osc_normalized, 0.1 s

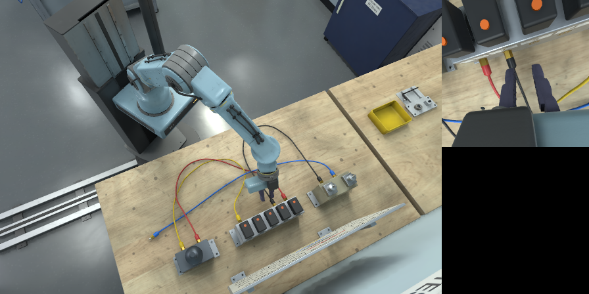R 698 -106 85, 44 -32 -84, -58 -81 0, 23. Camera 688 -394 975, -24 34 -91, 82 58 1

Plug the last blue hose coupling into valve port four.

[-0.091, -0.088, 0.041, 0.000, 0.000, -0.097, 0.26]
